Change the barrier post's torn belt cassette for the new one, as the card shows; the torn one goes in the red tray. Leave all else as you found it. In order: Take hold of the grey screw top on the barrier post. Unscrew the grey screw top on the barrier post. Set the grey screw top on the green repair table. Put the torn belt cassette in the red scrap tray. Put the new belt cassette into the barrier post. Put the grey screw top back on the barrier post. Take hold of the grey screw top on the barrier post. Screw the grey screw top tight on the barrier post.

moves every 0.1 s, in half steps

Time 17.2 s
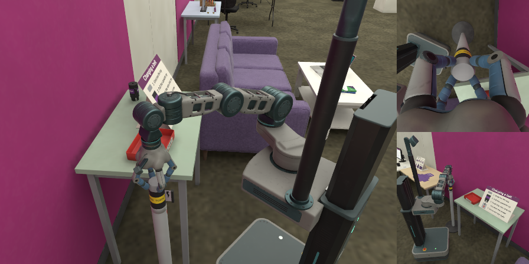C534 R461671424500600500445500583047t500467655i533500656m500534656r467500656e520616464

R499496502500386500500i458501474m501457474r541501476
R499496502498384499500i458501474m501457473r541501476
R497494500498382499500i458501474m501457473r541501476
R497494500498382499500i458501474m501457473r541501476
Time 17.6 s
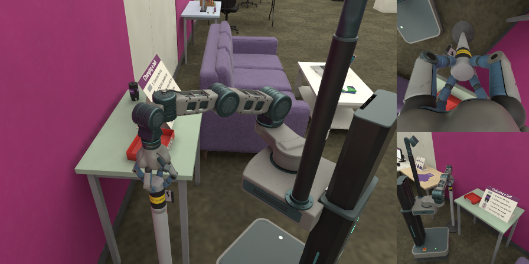C534 R461671424500600500401500512047t500467655i533500656m500534656r467500656e517615466

R497494500498384499500i458501474m501457473r541501476
R497494500500384500500i458502474m501457473r541501476
R497494500500384500500i458502474m501457473r541502476
R497496500501384498500i458502474m501457473r541502476
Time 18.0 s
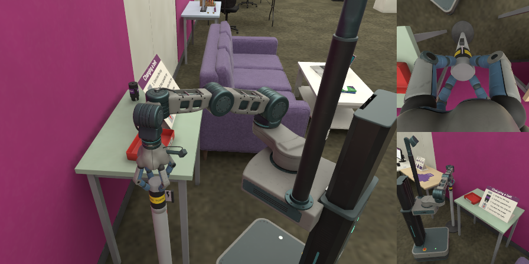C534 R461671424500600500427500432047t500467655i533500656m500534656r467500656e512615467

R498496499501382498500i458502474m501457473r541502476
R498494499500382500500i458502474m501457473r541502476
R498494499500384500500i458502474m501457473r541502476
R498496499500384500500i458502474m501457473r541502476e490496496
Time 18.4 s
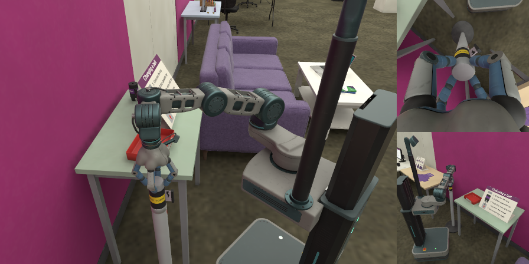C534 R461671424500600500506500400047t500467655i533500656m500534656r467500656e507615466

R498496499502382501500i458502474m501457473r541502476e500494497
R498494499502382501500t500523490i461502478m501460477r537502480e498496496
R498494499502382501500t500510496i481501492m501480492r518501493e500496497
R500494500500384500500t500499500i501500500m500501500r499500500e504498501
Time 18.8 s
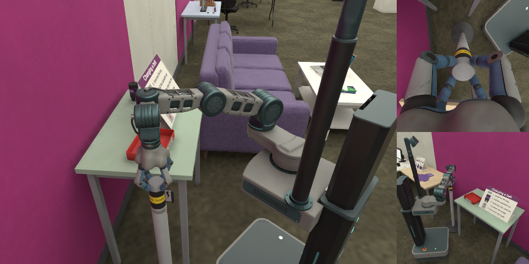C534 R461671424500600500580500441048t500467655i534500656m500534656r466500656e506615466

R500496500500418500500t500498500i502500500m500502500r497500500
R500496500502464501500t500496500i504500500m500504500r496500500
Rt500492501i507500500m500507500r493500500
Rt500491501i508500500m500508500r493500500
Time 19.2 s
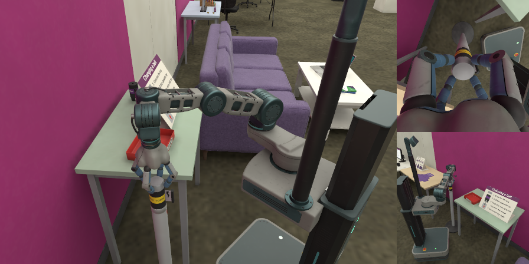C534 R461670424500600501597500474058t500462656i538500656m500539657r461500657e506614466

Rt500494502i506500501m500505501r495500501
R500502500t500498501r497500501
hold
R500504500
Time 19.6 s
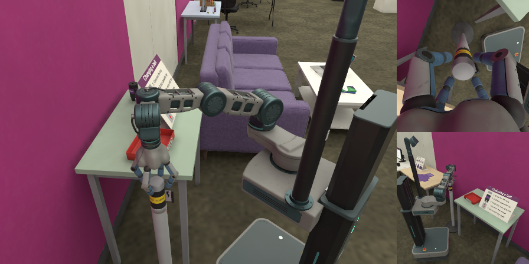C534 R461671424500600501597500474069t500456658i544500657m500544658r456500658e506614465

hold
hold
hold
R503500500500548500500
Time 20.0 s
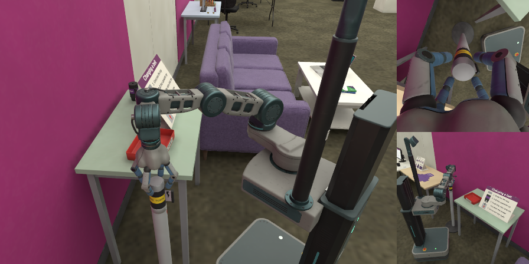C534 R461671424500600501596500474069t500456658i545500657m500544658r456500658e506615465

R503500500500598500500
R502498501499620502500
R500498500499622502500
R500500500500620500500
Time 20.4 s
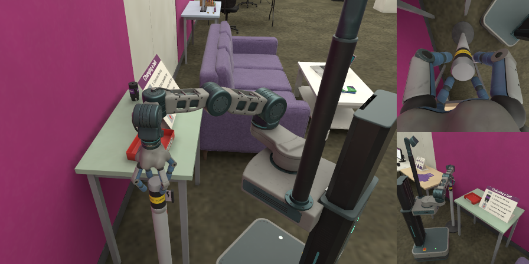C534 R461671424500600500548500412069t500456658i545500657m500544658r456500658e511615467

R500500500500620500500
R500500500500620500500
R500498500499620502500
R500498500502620501500
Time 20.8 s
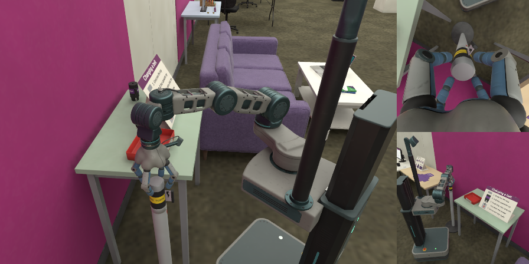C534 R461671424501600500461500408069t500456658i545500657m500544658r456500658e516614467

R500500500502620501500
R500500500500618500500
R503500500499618502500
R500498500500620500500
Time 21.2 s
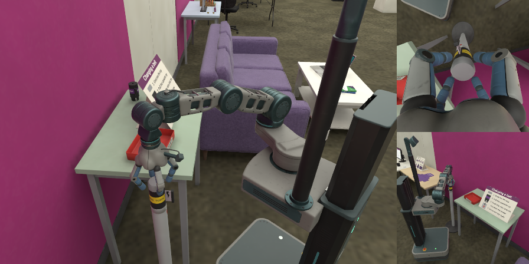C534 R461671424500600500404500472069t500456658i545500657m500544658r456500658e520611465

R500498500500620500500e504468501
R497498500500620500500
R500498500500620500500
R500500500500620500500e504496498
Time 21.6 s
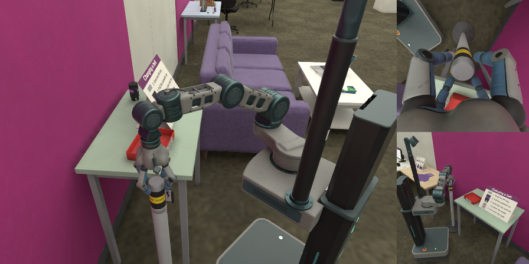C534 R461671424500600500418500558069t500456658i545500657m500544658r456500658e520606465

R500500500500620500500
R502500501500620500500e503500503
R502502501500620500500t500501500i499500500m500498500r501500500
R500498500500622500500t500504499i494500499m500493498r506500499e504504501
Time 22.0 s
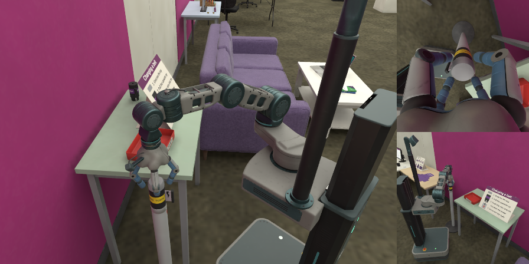C534 R461671424500600500494500600069t500456658i544500657m500544658r456500658e521606465

R500496500502616501500t500505500i495500500m500495500r505500500
R500500500500588500500t500510500i490500500m500495500r505500500
R501502498500556500500t500504500i496500500m500496500r504500500
R500500500500542500500t500505500i496500500m500495500r505500500
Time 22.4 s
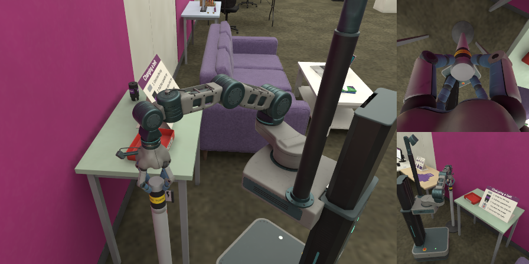C534 R461671424500600500557500582055t500464657i536500657m500538657r462500657e521606464

R500500500500540500500t500499500i501500500m500495500r505500500
R499500502500540500500t500505499i492500498m500493498r507500498e502514501
R499500502500536500500t500514495i477500492m500479492r520500492e502548494
R500500500500522500500t500523490i466500484m500467484r532500484e502550491
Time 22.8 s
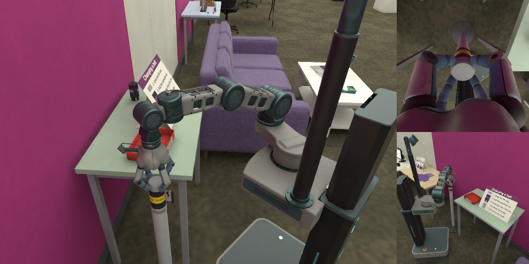C534 R461671424500600500578500563050t500465657i535500657m500535657r465500657e521611464

R500498500500508500500t500520491i469500485m500469485r530500485
Rt500518492i472500487m500472487r528500487
Rt500517493r526500488
Ri473500488m500473488
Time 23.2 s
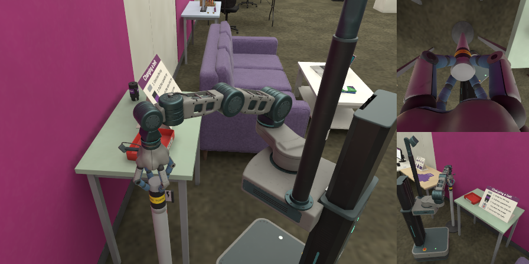C534 R461671424500600500580500560049t500466656i534500657m500534657r466500657e521614463

hold
R500496500
R500494500
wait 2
R500494500499450502500
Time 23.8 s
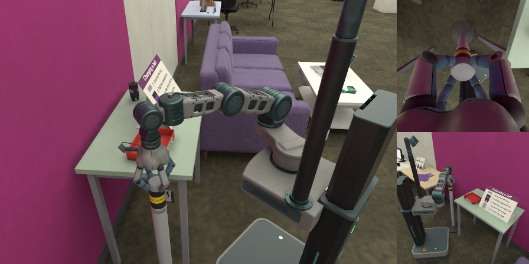C534 R461671424500600500580500560049t500466656i534500657m500534657r466500657e521613463

R500492500499400502500
R500492500500380500500
R500494500500380500500e502452504
R500494500499380502500e507416501
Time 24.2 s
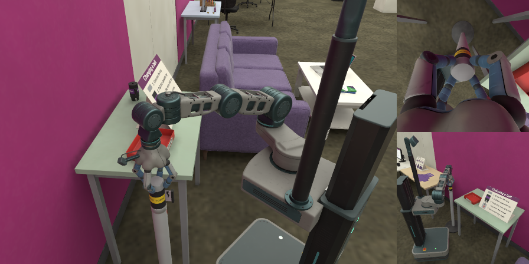C534 R461671424501600500513500599049t500466656i534500657m500534657r466500657e520612464

R502492501499378502500
R500492500500378500500
R500494500500380500500e498504499
R500494500500380500500
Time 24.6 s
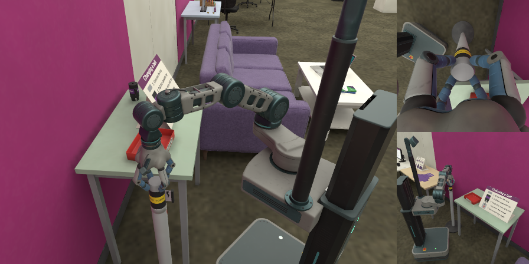C534 R461671424500600500431500572049t500466656i534500657m500534657r466500657e521606464

R500494500500378500500e497504503
R500494500500378500500
R500492500500380500500e498508499
R500494500500380500500e500506500
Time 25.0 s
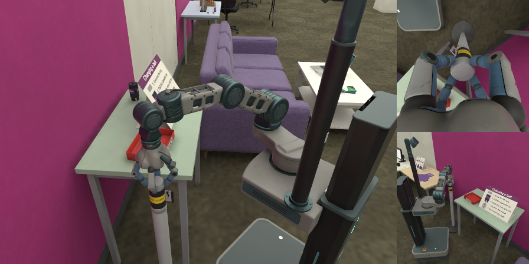C534 R461671424500600500400500491049t500466656i534500657m500534657r466500657e521607464

R500494500500380500500e500490500
R500494500500378500500
R500494500500378500500
R500494500500380500500
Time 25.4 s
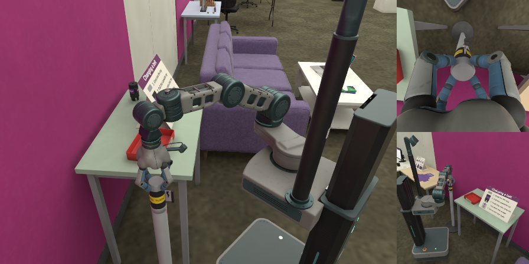C534 R461671424500600499445500416049t500466656i534500657m500534657r466500657e521606465

R500494500503380500500
R500494500502380501500
R500494500500380500500e498496499
R500494500500378500500
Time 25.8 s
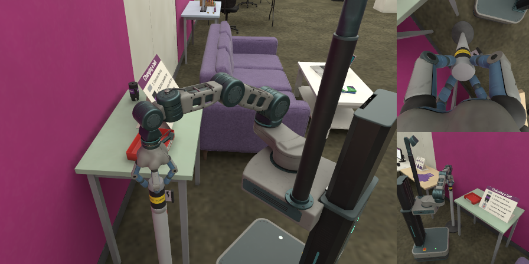C534 R461671424500600500531500405049t500466656i534500657m500534657r466500657e520605465

R500492500500378500500t500513495i479500491m500479491r520500492
R500494500502380501500t500504499i493500498m500493498r507500498
R500494500500388503500t500499500i501500500m500501500r499500500
R500494500499428502500t500497500i503500500m500503500r497500500
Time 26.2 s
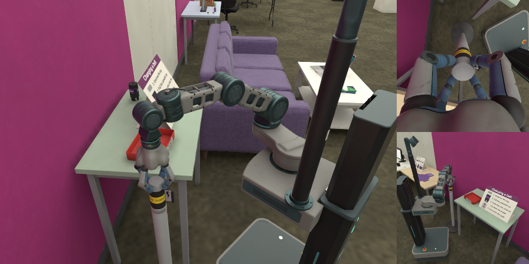C534 R461671424500600500593500463052t500465657i535500657m500536657r465500657e521604464

R500494500500472500500t500495500i504500500m500504500r495500500
Rt500491500i508500500m500508500r491500500
Rt500493500m500507500r493500500
Rm500505500
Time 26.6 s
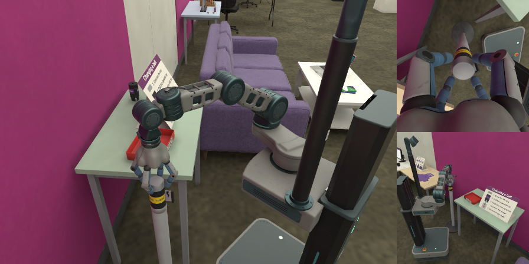C534 R461670424500600500597500474067t500457657i543500657m500543657r457500657e521603464

R502502501500524500500e498508499
R502502501500570500500t500500501
R502500501500606500500
R500498500500620500500e498506499
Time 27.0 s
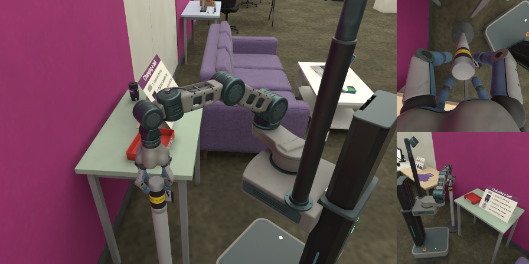C534 R461670424500600500576500435070t500456658i545500657m500545657r456500657e521604464

R500500500500622500500
R500500500500620500500
R500500500500620500500
R500500500498622499500
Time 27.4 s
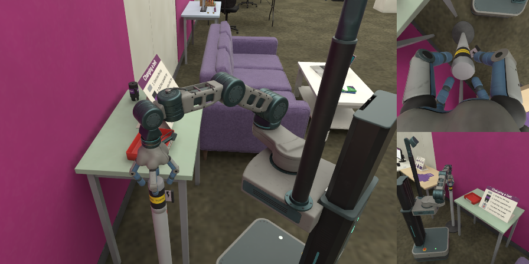C534 R461670424500600500497500400070t500456658i545500657m500545657r456500657e521605464

R500500500498622499500e496506505
R500500503500620500500
R500500500500620500500
R501500498500620500500e498504499
